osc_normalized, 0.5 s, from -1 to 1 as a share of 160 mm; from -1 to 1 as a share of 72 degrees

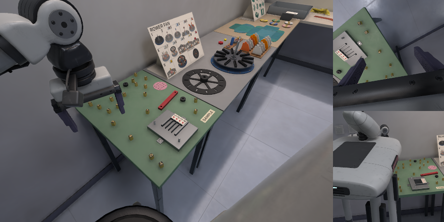R 554 -26 278, 0 0 -100, 0 100 0, 110. Base. Camera 238 -42 573, 60 -35 -72, -51 -86 0

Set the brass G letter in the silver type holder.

[0.000, 0.000, 0.000, 0.000, 0.000, 0.000, -1.00, 0.447, 0.575, -0.140]
